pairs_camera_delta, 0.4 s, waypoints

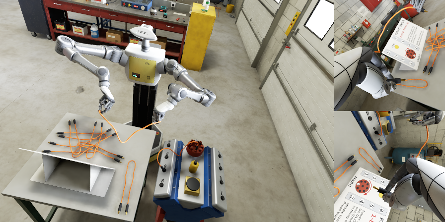R -402 -1 1205, -50 86 -4, 86 49 -13, 0, tips 17 40 132, 18 60 133, 7 49 68, -11 46 60. L -61 68 1201, -24 86 46, 76 -13 64, 0, tips 17 -41 133, 17 -61 135, 7 -48 68, -11 -47 60. Base. Camera 1200, 14 -73 -66

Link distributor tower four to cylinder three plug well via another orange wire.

R: position x=+1 y=-1 z=+0 rotation rx=+0.0 ry=+0.1 rz=+0.0 grip=+1 thumb thumb_x=-9 thumb_y=+28 thumb_z=-14 index index_x=+6 index_y=-28 index_z=-16 middle middle_x=+0 middle_y=-1 middle_z=+1 ring ring_x=+0 ring_y=+0 ring_z=+0 | L: position x=+1 y=+0 z=+0 rotation rx=+0.0 ry=-0.1 rz=+0.1 thumb thumb_x=+4 thumb_y=-33 thumb_z=-16 index index_x=+7 index_y=+32 index_z=-17 middle middle_x=+0 middle_y=+0 middle_z=+0 ring ring_x=+0 ring_y=+1 ring_z=+0 | base forward=-34 left=+94 turn_left=+0.0
